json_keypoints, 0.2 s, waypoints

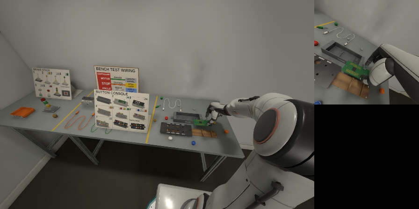R 605 -125 974, 3 13 -99, 100 -1 3, 27, tips 22 34 176, 21 100 178, 9 64 89, -14 60 80, -31 59 73. Base. Head 8 41. Camera 25 168 1578, 75 11 -66, 14 -99 0
{"arm": {"points": [601.2, -140.5, 1092.9, 581.4, -124.4, 973.4, 628.0, -124.9, 974.6], "thumb": [21.6, 34.0, 176.3], "index": [21.3, 100.0, 178.0], "middle": [8.9, 64.0, 89.3], "ring": [-14.2, 60.4, 79.9], "little": [-31.2, 59.2, 72.6]}, "base": [0.0, 0.0, 0.000], "head": [0.141, 0.715]}

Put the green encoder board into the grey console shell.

{"arm": {"points": [628.2, -116.5, 1096.9, 616.7, -99.3, 977.7, 648.2, -99.6, 978.8], "thumb": [22.5, 45.3, 174.1], "index": [22.6, 88.2, 175.9], "middle": [8.9, 63.5, 89.2], "ring": [-14.4, 60.8, 79.6], "little": [-30.7, 59.1, 72.5]}, "base": [0.0, 0.2, 0.000], "head": [0.139, 0.715]}
